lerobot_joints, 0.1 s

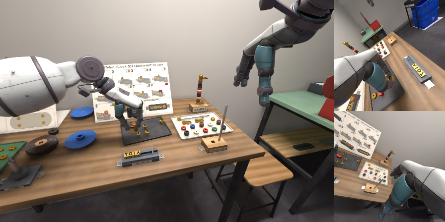R joints 135 58 -66 122 -102 97 -120, 658 -217 283, 0 0 -100, 100 0 0, 119, tips 21 -14 152, 30 130 154, 6 130 155. L joints 128 52 -86 99 111 -64 -34, 754 157 87, 1 1 -100, -23 97 1, 4, tips 22 -40 153, 24 -74 155, 9 -55 78. Torso joints 286. Camera 267 3 423, 88 2 -48, 3 -100 0
{"right_j1.pos": 135.5, "right_j2.pos": 58.1, "right_j3.pos": -66.2, "right_j4.pos": 121.7, "right_j5.pos": -102.0, "right_j6.pos": 97.4, "right_j7.pos": -120.2, "right_grip.pos": 100, "right_thumb_x.pos": 21.3, "right_thumb_y.pos": -13.5, "right_thumb_z.pos": 151.9, "right_index_x.pos": 30.0, "right_index_y.pos": 129.6, "right_index_z.pos": 153.6, "right_middle_x.pos": 5.7, "right_middle_y.pos": 130.3, "right_middle_z.pos": 154.5, "left_j1.pos": 127.9, "left_j2.pos": 52.1, "left_j3.pos": -85.9, "left_j4.pos": 98.8, "left_j5.pos": 111.0, "left_j6.pos": -63.9, "left_j7.pos": -33.7, "left_grip.pos": 3, "left_thumb_x.pos": 21.5, "left_thumb_y.pos": -40.0, "left_thumb_z.pos": 152.9, "left_index_x.pos": 23.9, "left_index_y.pos": -73.6, "left_index_z.pos": 154.9, "left_middle_x.pos": 9.0, "left_middle_y.pos": -55.5, "left_middle_z.pos": 78.5, "t1.pos": 286.4}

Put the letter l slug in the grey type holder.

{"right_j1.pos": 135.4, "right_j2.pos": 58.1, "right_j3.pos": -66.2, "right_j4.pos": 121.7, "right_j5.pos": -102.0, "right_j6.pos": 97.3, "right_j7.pos": -120.2, "right_grip.pos": 100, "right_thumb_x.pos": 21.2, "right_thumb_y.pos": -13.5, "right_thumb_z.pos": 151.9, "right_index_x.pos": 30.0, "right_index_y.pos": 129.5, "right_index_z.pos": 153.6, "right_middle_x.pos": 5.7, "right_middle_y.pos": 130.2, "right_middle_z.pos": 154.5, "left_j1.pos": 125.5, "left_j2.pos": 47.3, "left_j3.pos": -82.8, "left_j4.pos": 94.1, "left_j5.pos": 121.3, "left_j6.pos": -77.1, "left_j7.pos": -58.2, "left_grip.pos": 0, "left_thumb_x.pos": 22.5, "left_thumb_y.pos": -48.0, "left_thumb_z.pos": 150.9, "left_index_x.pos": 24.9, "left_index_y.pos": -65.9, "left_index_z.pos": 152.6, "left_middle_x.pos": 9.0, "left_middle_y.pos": -55.5, "left_middle_z.pos": 78.4, "t1.pos": 286.4}
